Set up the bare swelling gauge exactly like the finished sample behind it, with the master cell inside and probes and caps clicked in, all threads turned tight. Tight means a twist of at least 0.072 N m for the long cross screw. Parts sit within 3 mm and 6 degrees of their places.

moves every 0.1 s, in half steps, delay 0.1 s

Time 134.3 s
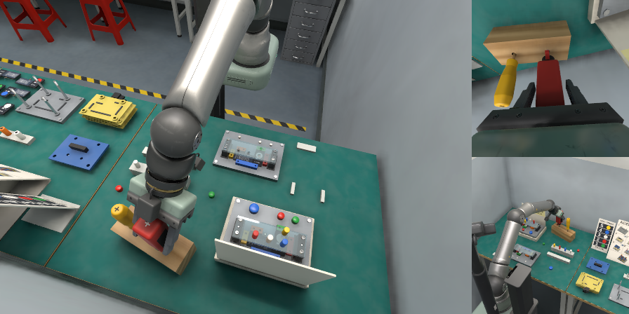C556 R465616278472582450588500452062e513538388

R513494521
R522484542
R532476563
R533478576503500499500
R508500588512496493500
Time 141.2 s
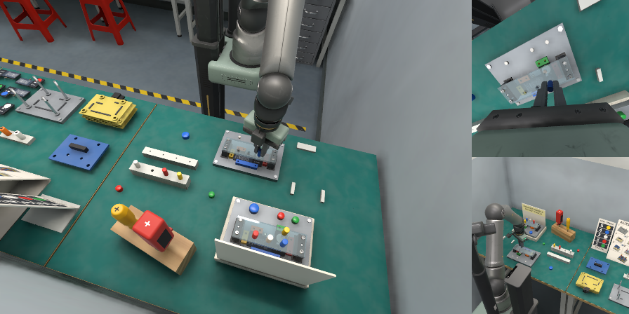C556 R526638349500600500581500442011e530514411

hold
R498508499
R499498497
R498496499
hold
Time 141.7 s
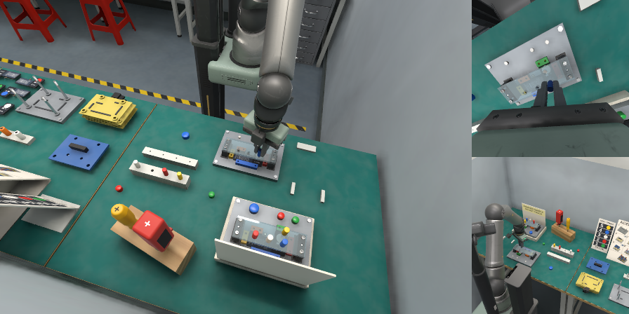C556 R526638349500600500581500442011e530514411

hold
R499496497500500500510
R499496497500500500507
R500496500
hold
R500488500
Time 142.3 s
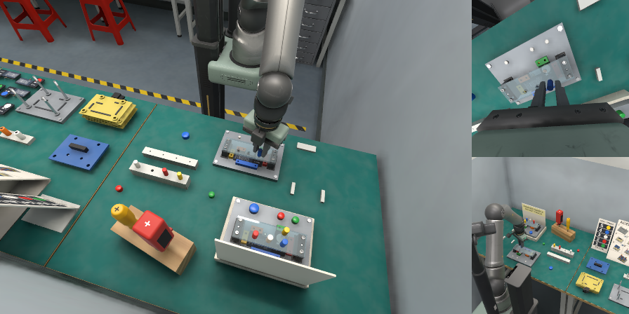C556 R525637349500600500581500442018e530514412

R500464500
R491444499
R472432498500496500500
R441438494500492500504
R409458491500490500500
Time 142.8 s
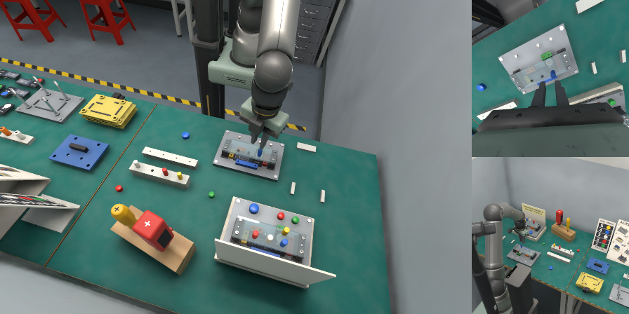C556 R521625349500600500583500444018e529509418

R390474488500488500500
R383478488500488500500
R383478488500488500500
R385480487502488501500e450512485
R385480487502486501500
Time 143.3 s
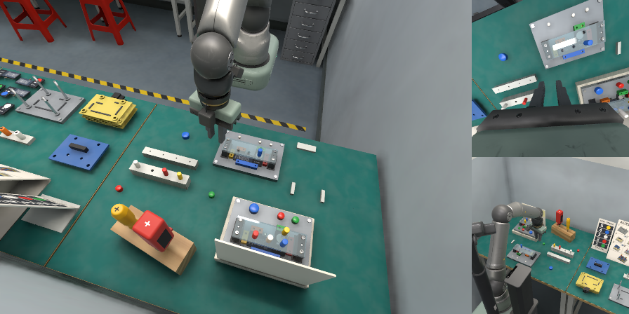C556 R491617345500600500588500453022e518509418

R383476488500486500500
R384478489500488500500
R384480489499488502500
R389492489499488502500
R397508491500490500500
